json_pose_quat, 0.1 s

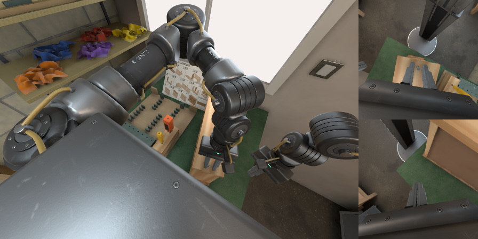R 354 -149 243, -22 12 -97, 47 88 0, 0. L 265 7 303, -29 -9 -95, -28 96 0, 21. Base. Head 34 55. Camera 110 40 762, 47 32 -82, 56 -83 0
{"right": {"position": [0.354, -0.149, 0.243], "rotation": [0.123, -0.241, -0.962, -0.032], "gripper": 0.000}, "left": {"position": [0.265, 0.007, 0.303], "rotation": [0.152, 0.140, -0.978, 0.024], "gripper": 0.021}, "base": [0.000, 0.000, 0.000], "head": [0.591, 0.966]}

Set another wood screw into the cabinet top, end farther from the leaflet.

{"right": {"gripper": 0.005}, "left": {"position": [0.264, 0.007, 0.306]}}
